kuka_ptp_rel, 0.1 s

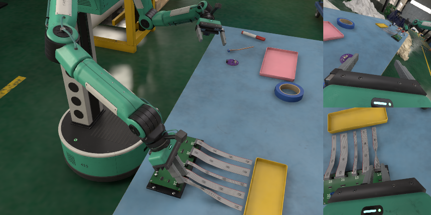R joints 67 62 -82 44 -74 43 -27, 703 -733 59, 54 -1 -84, 0 -100 1, 21. L joints 12 10 -12 105 -115 64 -34, 597 51 101, 42 -85 -32, -82 -51 25, 110. Torso joints 658. Camera 886 -1382 841, -28 74 -62, 94 35 0

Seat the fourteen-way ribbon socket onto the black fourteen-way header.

R: PTP_REL {A1 -0.22, A2 0.08, A3 0.03, A4 0.13, A5 0.06, A6 -0.18, A7 -0.02}
R: GRIP(0.0)
